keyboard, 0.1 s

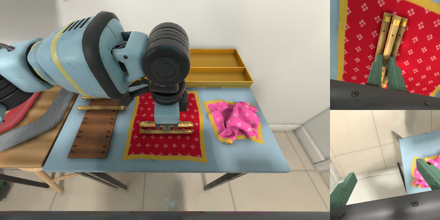R 364 197 92, 0 100 0, -100 0 0, 110. L 4 332 193, 0 100 1, 0 -1 100, 11. Base. Head 0 54. Camera 364, 0 81 58, 100 0 0

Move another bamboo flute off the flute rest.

L> f1 x3
